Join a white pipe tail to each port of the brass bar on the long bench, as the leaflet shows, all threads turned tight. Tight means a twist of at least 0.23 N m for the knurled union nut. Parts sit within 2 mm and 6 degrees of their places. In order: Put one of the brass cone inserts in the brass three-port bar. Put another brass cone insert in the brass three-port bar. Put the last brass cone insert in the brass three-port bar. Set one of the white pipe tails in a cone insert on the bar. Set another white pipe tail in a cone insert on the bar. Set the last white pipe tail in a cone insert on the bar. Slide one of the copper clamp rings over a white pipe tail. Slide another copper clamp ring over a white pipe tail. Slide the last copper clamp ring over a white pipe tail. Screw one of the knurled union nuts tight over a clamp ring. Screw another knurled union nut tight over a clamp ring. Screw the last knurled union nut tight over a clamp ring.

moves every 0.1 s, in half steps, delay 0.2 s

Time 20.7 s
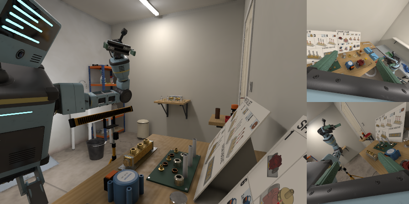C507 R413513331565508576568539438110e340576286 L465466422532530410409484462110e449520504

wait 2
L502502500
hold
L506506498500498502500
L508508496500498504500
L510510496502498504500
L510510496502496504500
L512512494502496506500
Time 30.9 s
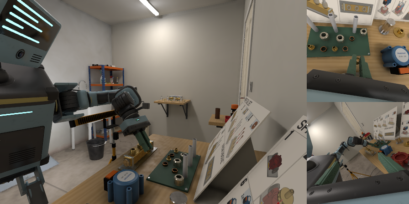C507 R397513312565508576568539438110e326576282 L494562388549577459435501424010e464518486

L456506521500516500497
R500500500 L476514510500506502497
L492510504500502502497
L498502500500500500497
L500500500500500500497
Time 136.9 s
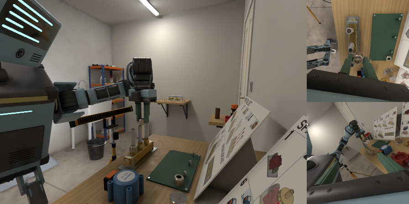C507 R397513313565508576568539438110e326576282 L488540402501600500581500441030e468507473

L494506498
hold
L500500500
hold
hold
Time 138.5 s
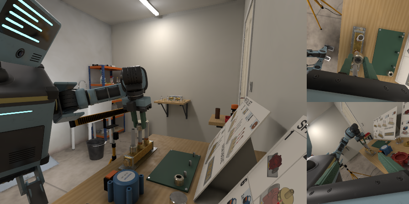C507 R397513312565508576568539438110e326576282 L486548408511598518587500451030e469509473

L500502504496498502500
L500504500492500504500
L500508498488500508500
L498508498484500510500
L498504498488500506500
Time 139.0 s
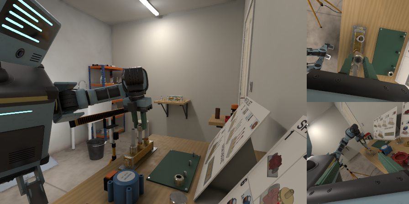C507 R397513312565508576568539438110e326576282 L487549408508599514587500451030e468510474

hold
hold
hold
L500514500494500504506
L500528500488500506500
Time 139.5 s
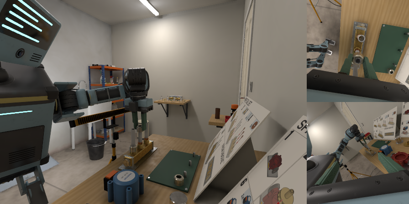C507 R397513312565508576568539438110e326576282 L486550408504600508587500451030e467511477

L500542500488500506500
L500548500492500504500
L500546500
L498536500498502500500
L500524500500516500500e498500502
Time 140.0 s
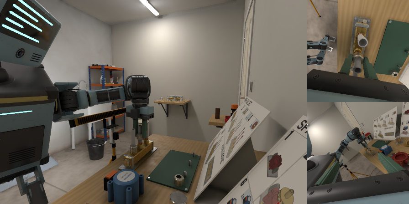C507 R397513313565508576568539438110e326576282 L486559408500600500587500451030e466515481

L500512500500532500500
L500504500500552500500
L500502500500566498500
L500502500500574498500
L500502500500574500500
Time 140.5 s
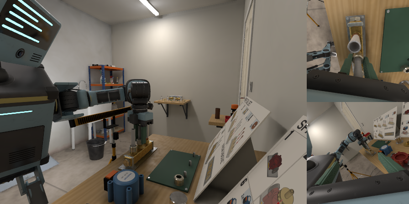C507 R397513312565508576568539438110e326576282 L486564408500600500569500428030e466516482

L500502500502574500500
L500502500502576500500e500496498
L500502500500584500500
L500502500500592500500
L500502500500600498500
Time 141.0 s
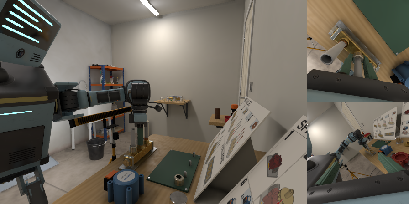C507 R397513312565508576568539438110e326576282 L486564408500600500506500400030e466517482

L500502500500608498500e498500502
L500502500500610500500
L500502500502608500500
L500502500502606500500
L500502500500606500500e498498502
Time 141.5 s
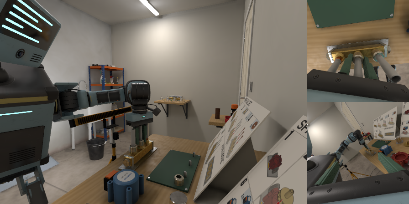C507 R397513312565508576568539438110e326576282 L486565408500600500422500437030e466517482

L500502500500608500500
L500502500500608498500
L500502498500606498500
L500502498500606500500
L500502498502606500500e500496498
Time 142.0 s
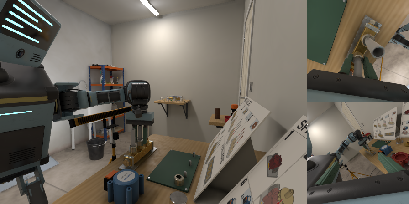C507 R397513312565508576568539438110e326576282 L486565408500600500405500530030e466518482

L500502498500606498500
L500502498500606500500
L500502498500606500500
L500502498500606500500
L500502498500608500500e498496498
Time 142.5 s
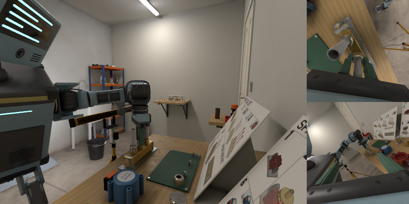C507 R397513313565508576568539438110e326576282 L486565408500600500472500596030e466518482

L500502498500608498500
L500502498500606498500
L500502498500606500500
L500502498502600500500
L500502498502562500500
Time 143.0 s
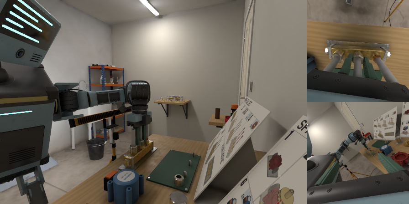C507 R397513313565508576568539438110e326576282 L486565408500600499564500577030e466518482

L500502498500524500500
hold
hold
L500500500500498500510
L500498500500492500509
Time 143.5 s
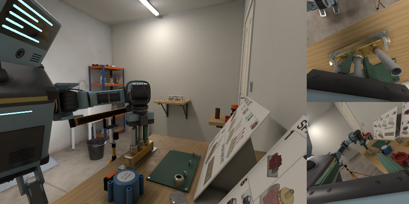C507 R397513313565508576568539438110e326576282 L486565408500600500588500547030e466519482

Re500500500 L500498500498454500500e498492502
L500498500498414500500
L500500500500394500500
L500502500500392500500
L502500500500390500500
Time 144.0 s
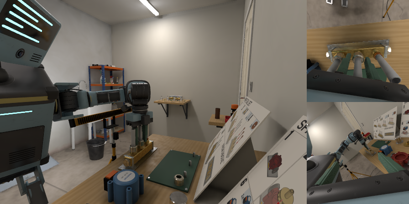C507 R397513312565508576568539438110e326576282 L486565408500600500561500579039e466518482

L500500500500390500500e498494500
L500500500498390500500
L500498500498392500500
L500500500500392502500
L500500500500390502500
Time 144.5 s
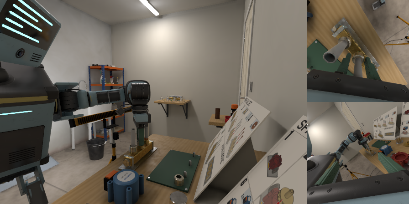C507 R397513312565508576568539438110e326576282 L486565408500600500466501594039e466518482

L500500500500390500500e498496500
L500500500500390500500
L500500500498390500500
L500500500498390500500
L500500500500392500500e498492500
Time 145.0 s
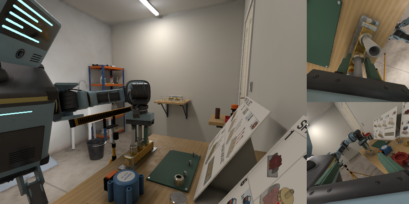C507 R397513313565508576568539438110e326576282 L486565408500600500402500521039e466517482

L500500500500392500500
L500500500500390500500
L500502500500390500500
L500500500500392500500
L500500500498392500500e498494500
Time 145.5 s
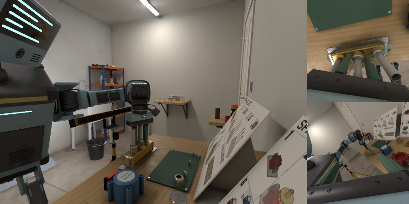C507 R397513312565508576568539438110e326576282 L486565408500600500430500428039e466517482

L500500500498390500500
L500498500498390500500
L500500500500390502500
L500500500500390502500
L500500500500392500500e500496498
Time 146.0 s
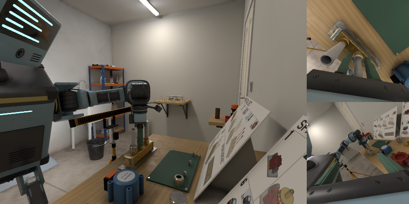C507 R397513312565508576568539438110e326576282 L486565408500600500524499403039e466517482

L500500500500392500500
L500500500498390500500
L500502500498398500500
L500500500500436500500
L500500500500476502500
